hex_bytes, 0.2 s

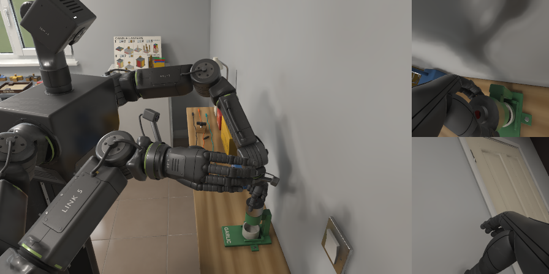R 54 290 421, 92 24 32, 39 -38 -84, 81, tips 13 -10 103, 18 89 104, 3 90 105, -11 90 102, -24 88 86. L 164 654 707, -18 95 -25, -54 -31 -78, 52, tips 13 -4 105, 20 -69 105, 5 -69 105, -8 -33 51, -17 -33 47. Base. Camera 791, 1 50 87, 100 -1 0

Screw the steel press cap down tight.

8008008008008008000008008008008008008008008008008008008008008008008158048047FB646D3F88B8008008008008008008008008008018017EF7FA8007EC800800800
